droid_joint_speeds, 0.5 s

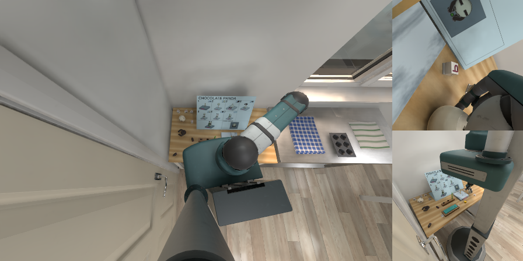R joints 61 89 119 -68 -44, 208 -291 29, -28 -36 -89, 89 -45 -10, 33, tips 15 13 124, 15 79 126, 6 44 73. Torso joints 969. Base. Camera -5 163 1035, 36 -6 -93, -17 -98 0

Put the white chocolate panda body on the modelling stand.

[0.11, -0.14, -0.02, 0.39, 0.87, 0.82, 0.001, 0.005, -0.002, 0.000, -0.004, 0.000, 0.000, 0.000, -0.009, 0.000, 0.000, 0.000, 0.000]
